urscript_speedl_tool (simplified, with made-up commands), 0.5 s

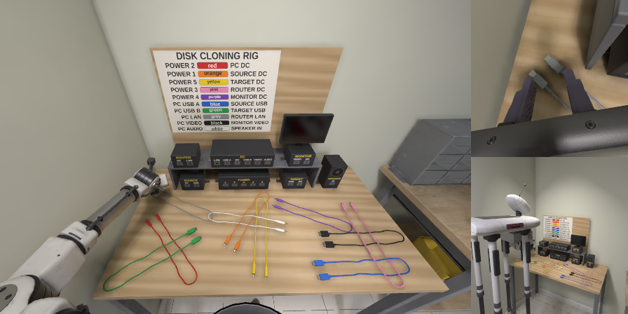R -354 588 545, -25 77 59, 91 -1 41, 38. Base. Camera 677, 0 61 79, 100 0 0

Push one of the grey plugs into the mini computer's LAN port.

speedl(in_tool([0.010, -0.003, 0.064, 0.00, 0.00, -0.01]), a=5)
rq_move(167)
set_base([0.000, 0.000, 0.000])
